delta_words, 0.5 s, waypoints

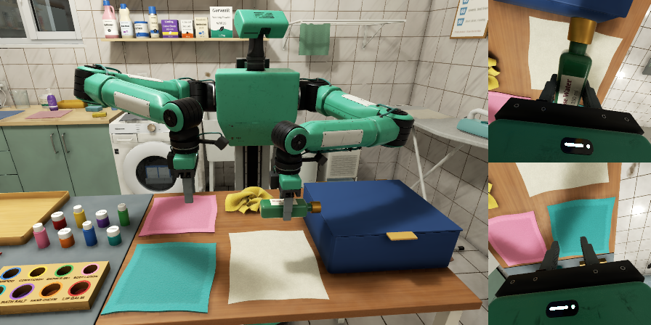R -142 362 654, 0 100 1, 6 1 -100, 41. L 109 423 666, 0 100 1, 7 1 -100, 44. Base. Camera 1391, 0 39 92, 100 0 0

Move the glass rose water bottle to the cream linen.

R right 0 L left 40 down 99 away 8 tipaway 0 close 5 B500500500
